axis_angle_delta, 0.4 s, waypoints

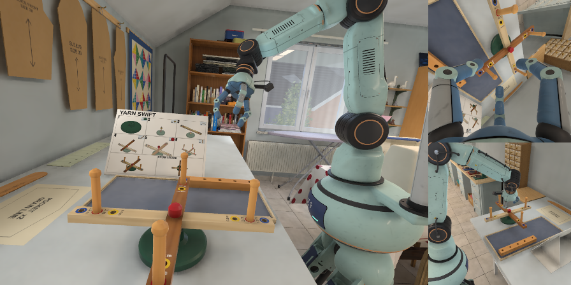R 415 99 1157, 17 56 -81, 70 51 50, 66, tips 0 -41 147, 36 21 146, -36 21 147. Base. Camera 422 728 1212, 6 -97 -22, -99 -8 8

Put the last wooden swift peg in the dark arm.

done
